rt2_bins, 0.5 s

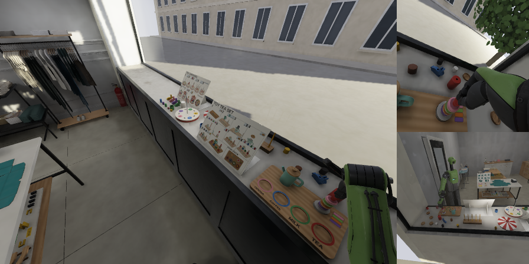R 553 -415 145, 0 0 -100, 57 -83 0, 0, tips 14 42 124, 23 47 125, 6 50 124, -10 41 60. Base. Camera 130 29 672, 73 26 -63, 34 -94 0

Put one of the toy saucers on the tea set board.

0 127 129 136 127 128 128 255 128 131 126 128 126 127 128 126 127 128 129 126 128 128 128
